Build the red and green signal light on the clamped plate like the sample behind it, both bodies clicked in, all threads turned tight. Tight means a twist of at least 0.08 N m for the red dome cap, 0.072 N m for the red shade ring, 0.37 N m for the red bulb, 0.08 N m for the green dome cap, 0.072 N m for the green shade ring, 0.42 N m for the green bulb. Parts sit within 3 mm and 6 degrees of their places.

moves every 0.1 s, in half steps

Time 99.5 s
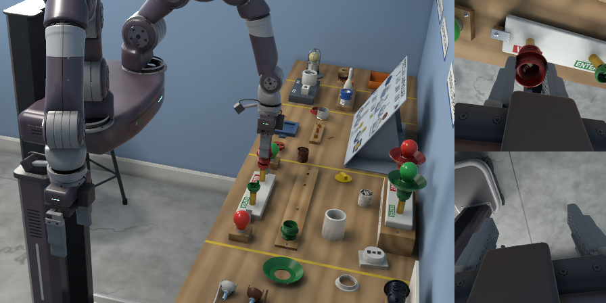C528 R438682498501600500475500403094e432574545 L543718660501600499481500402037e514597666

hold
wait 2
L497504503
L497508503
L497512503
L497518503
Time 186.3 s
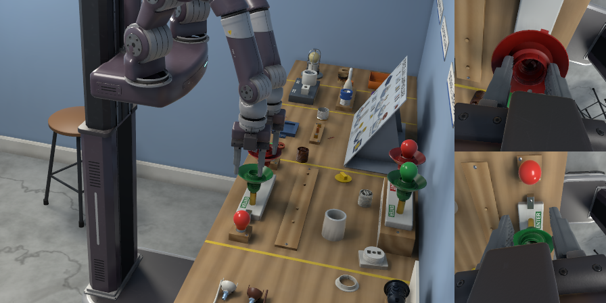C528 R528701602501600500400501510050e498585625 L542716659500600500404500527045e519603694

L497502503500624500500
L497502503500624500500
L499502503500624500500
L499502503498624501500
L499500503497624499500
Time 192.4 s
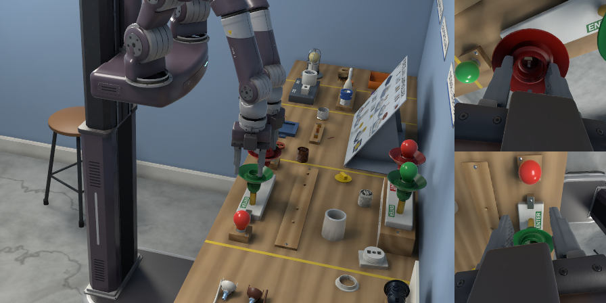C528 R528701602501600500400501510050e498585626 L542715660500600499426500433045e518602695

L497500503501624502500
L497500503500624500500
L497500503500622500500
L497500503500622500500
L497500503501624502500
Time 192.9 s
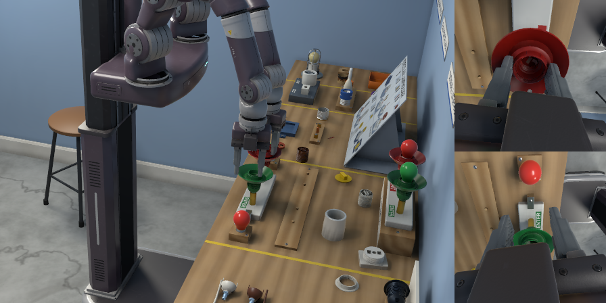C528 R528701602501600500400501510050e498585625 L542715660501600500407501538045e518602694

L497500503501624502500
L497500503500624500500
L497500503500622500500
L497498503500622500500
L497498503498624501500
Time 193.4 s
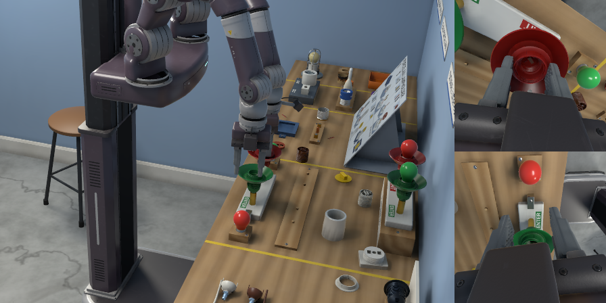C528 R528701602501600500400501510050e498585625 L543716660501600500494500600045e518603694

L495498504498624501500
L495498504500596500500
L495498504500548500500
hold
L497498503501500502500
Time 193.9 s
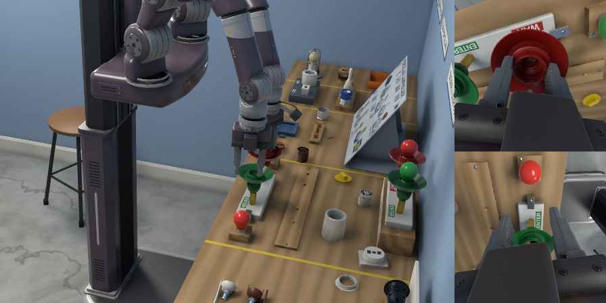C528 R528701602501600500400501510050e498585626 L542716660501600499566500575045e518602694

hold
hold
hold
L497498503500498500511
hold
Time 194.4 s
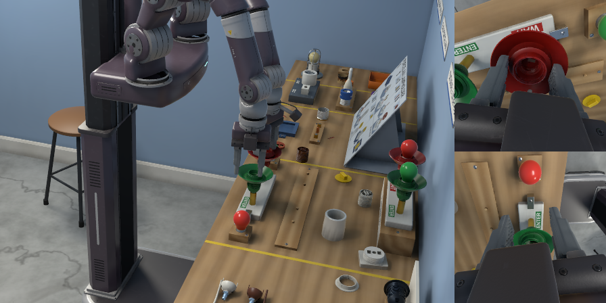C528 R528701602501600500400501510050e498585626 L542716660501600500566499575056e518603694

L499498503498500501500
hold
L499498503500472500500
L499498503500424500500
L498498501500390500500
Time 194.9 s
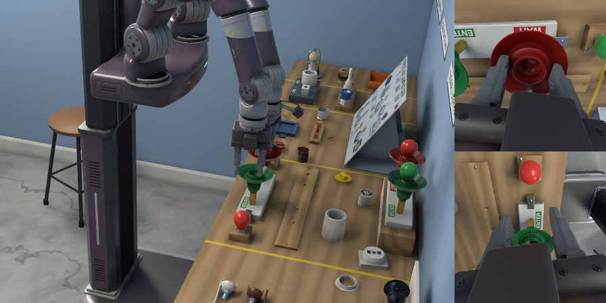C528 R528701602501600500400501510050e498585625 L542716660500600500546500589056e518603694

L499498503500380500500
L499498503500378500500
L499498503500376500500
L498498501500376500500
L499498503502378499500
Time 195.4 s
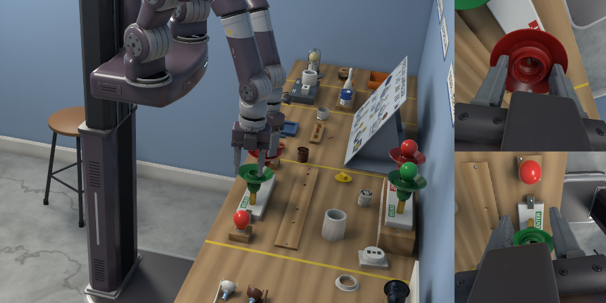C528 R528701602501600500400501510050e498585625 L542716660500600500432500573056e518603694

L499498503502378499500
L499498503499376498500
L498498501499376498500
L498498501500378500500
L499500503500378500500
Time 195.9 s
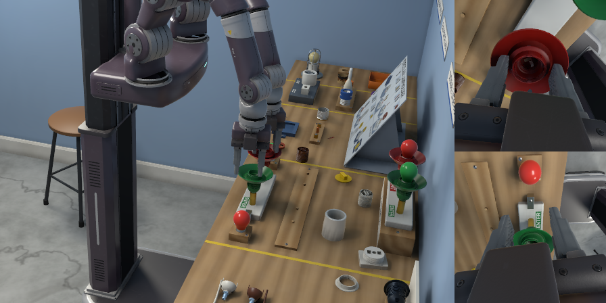C528 R528701602501600500400501510050e498585625 L542716660500600500402500481056e518603694

L499500503500378500500
L497498503500378500500
L499498503500378500500
L499498503500376500500
L499498503499376498500
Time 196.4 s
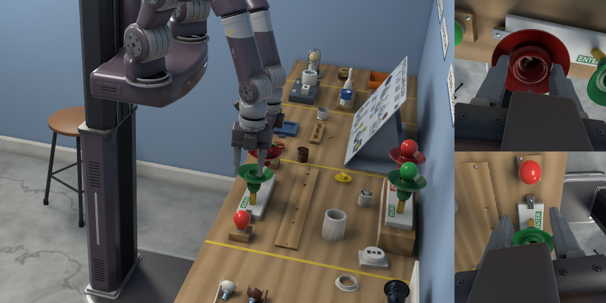C528 R528701602501600500400501510050e498585625 L542716660500600500474500403056e519603694

L499498503499376498500
L498498501500378500500
L499498503500378500500
L499498503499378498500
L499498503499404498487
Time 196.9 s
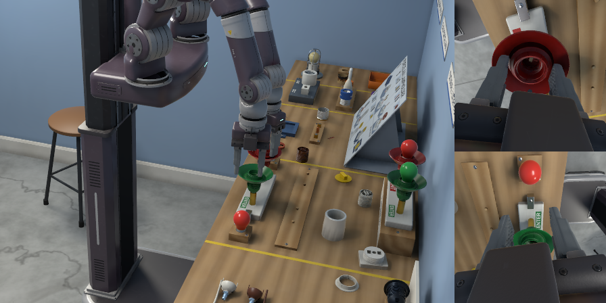C528 R528701602501600500400501510050e498585625 L542716660500600500576499435056e518603694

L499498503500452500500
L497498503500486500500
hold
L497500503500528500500
L497500503500576500500
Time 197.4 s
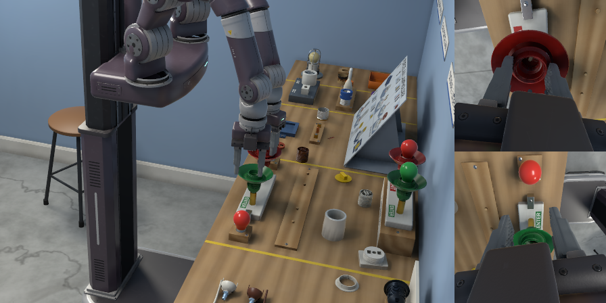C528 R528701602501600500400501510050e498585626 L542716660501600499581499441045e518602694

L497500503501610502500
L497500503501622502500
L497500503500624500500
L497500503498622501500
L497498503501622502500
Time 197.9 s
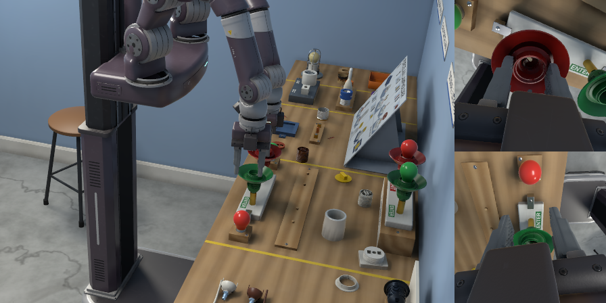C528 R528701602501600500400501510050e498585626 L542716660500600499484499401045e518603694

L497498503501622502500
L497498503500624500500
L497498503500624500500
L497498503500624500500
L497498503500622500500
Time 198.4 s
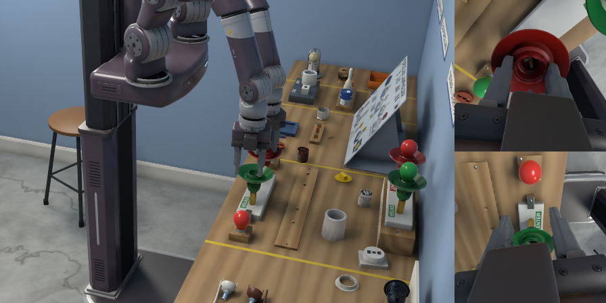C528 R528701602501600500400501510050e498585626 L542716660500600500408500462045e518603694

L497498503501622502500
L497498503501624502500
L497498503501624502500
L497498503498624501500
L497498503498622501500
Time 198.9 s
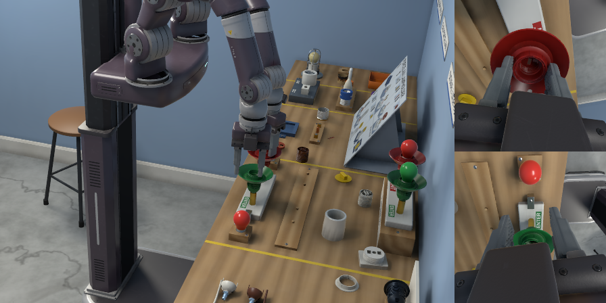C528 R528701602501600500400501510050e498585626 L542716660500600500433500574045e518603694

L497498503500622500500
L497498503500624500500
L497498503500624500500
L497498503500624500500
L497498503500624500500
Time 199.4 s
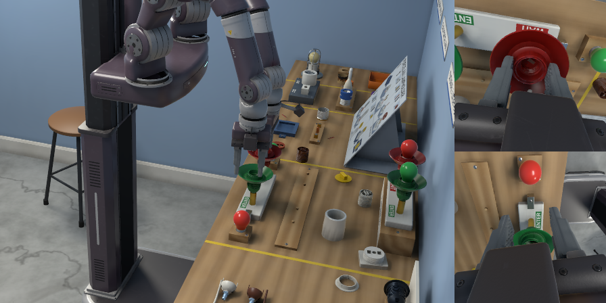C528 R528701602501600500400501510050e498585626 L542716660501600500527500596045e518603694

L497498503500596500500
L497498503500548500500
hold
hold
L497498503499498503505
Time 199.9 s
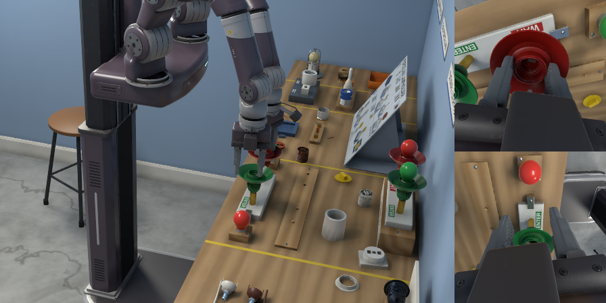C528 R528701602501600500400501510050e498585626 L542716660501600500566499575045e518603694

hold
L497496503500500500500
hold
L498498501500492500500
L501500502500450500500
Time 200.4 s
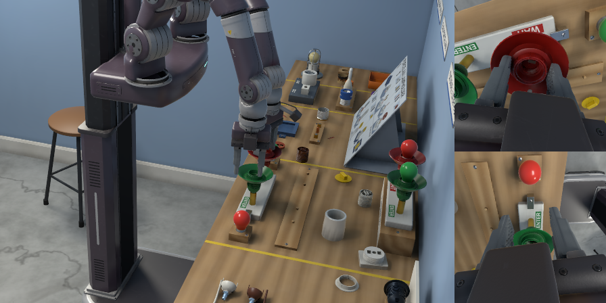C528 R528701602501600500400501510050e498585625 L542716660500600500561500579050e518603694

L501498502500404500500
L499498503499382498500
L499498503499378498500
L497498503500376500500
L499498503500376500500
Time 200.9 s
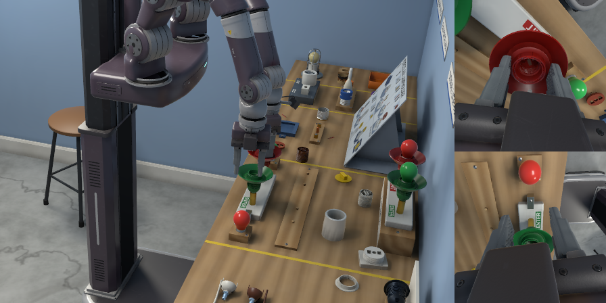C528 R528701602501600500400501510050e498585625 L542716660500600500460500591050e518603694

L498498501500376500500
L498498501500378500500
L499498503500378500500
L499498503500376500500
L499498503500376500500
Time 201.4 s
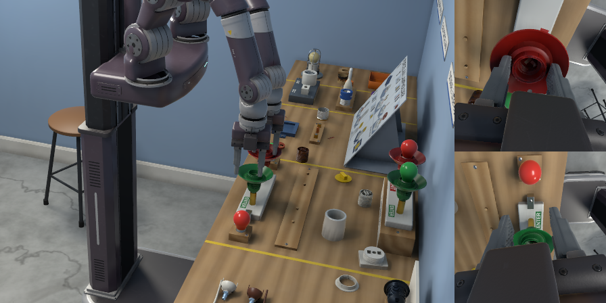C528 R528701602501600500400501510050e498585625 L542716660500600500400500503050e519603694

L499498503500378500500
L499498503500378500500
L499498503500376500500
L499498503500378500500
L498498501500378500500
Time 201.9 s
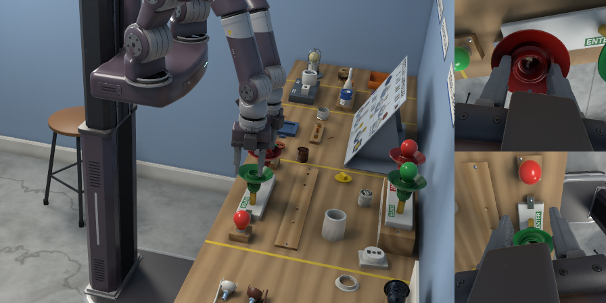C528 R528701602501600500400501510050e498585625 L542716660500600499453499412050e519603694

L498500501500376500500
L499500503500376500500
L499498503500378500500
L499498503500378500500
L499498503499378498500
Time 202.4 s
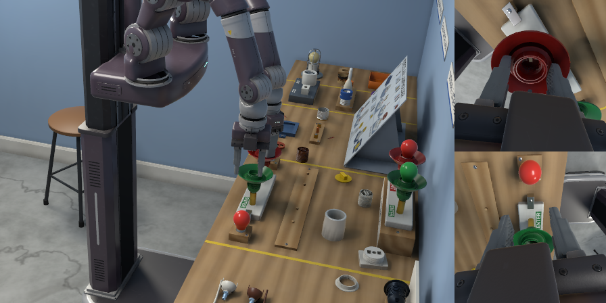C528 R528701602501600500400501510050e498585625 L542716660500600499559499419050e519603694

L499498503499384498493
L497498503500426500500
L497498503500472500500
hold
hold
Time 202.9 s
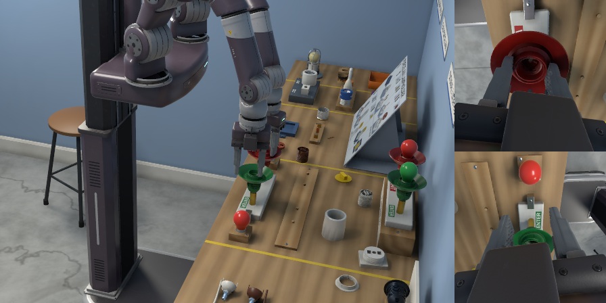C528 R528701602501600500400501510050e498585625 L542716660501600499588499453045e518603694

hold
L497498503500508500500
L497498503500550500500
L497500503501596502500
L497500503501618502500
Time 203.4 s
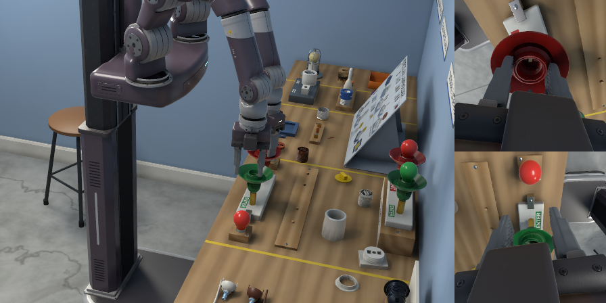C528 R528701602501600500400501510050e498585626 L542716660500600499558499419045e518603694

L497500503500622500500
L497498503500624500500
L497498503500624500500
L497498503500624500500
L497498503498624501500
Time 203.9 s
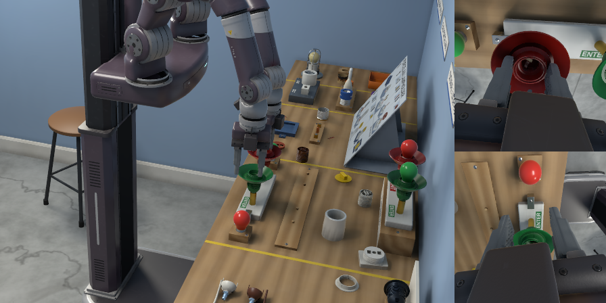C528 R528701602501600500400501510050e498585626 L542716660500600500452500412045e518603694

L497498503501624502500
L497498503501624502500
L497498503500624500500
L496500501498624501500
L496500501500622500500
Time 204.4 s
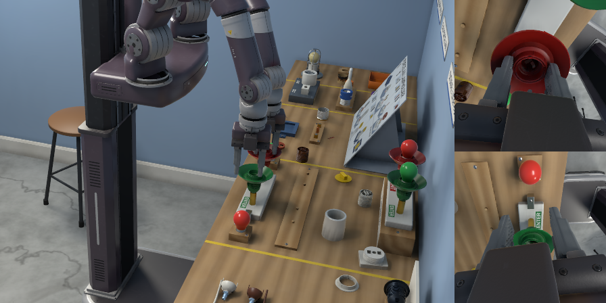C528 R528701602501600499400501510050e498585626 L542717660500600500400500505045e518603694

L497498503501622502500
L497498503501624502500
L497500503500624500500
L497500503500624500500
L497498503501622502500
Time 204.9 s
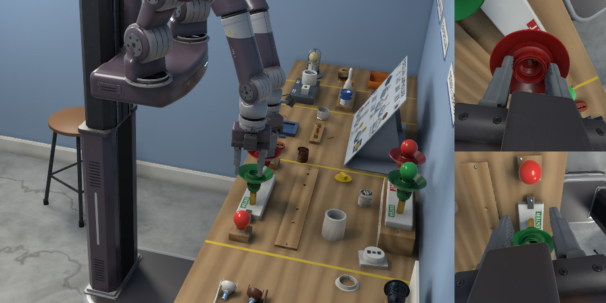C528 R528701602501600500400501510050e498585625 L542717660501600500461500592045e518603694

L497498503501624502500
L497498503498624501500
L497498503498624501500
L497498503498614501500
L497498503500574500500
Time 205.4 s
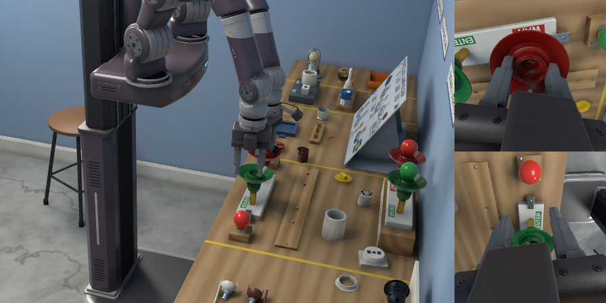C528 R528701602501600500400501510050e498585626 L542717660501600500561500579045e518603694

L497498503500528500500
hold
hold
L497498503500500500505
hold
hold
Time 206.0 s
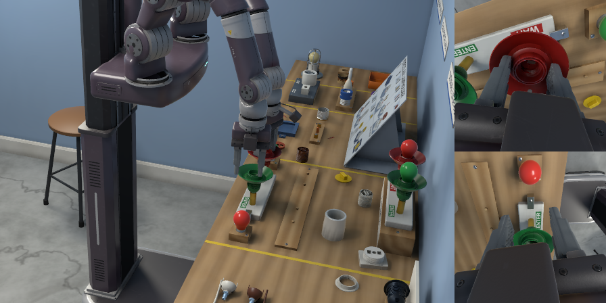C528 R528701602501600500400501510050e498585626 L542717660501600500566499575050e518603694

hold
L500498500498490501500
L500498500498450501500
L499498503500406500500
L499498503500382500500
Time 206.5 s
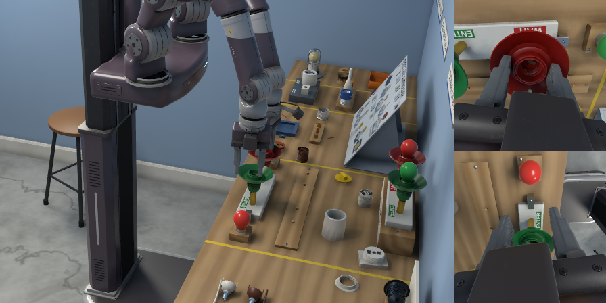C528 R528701602501600500400501510050e498585625 L542717660500600499546500589050e518603694

L499498503500376500500
L499498503500376500500
L499498503500378500500
L499498503502378499500
L499498503502378499500
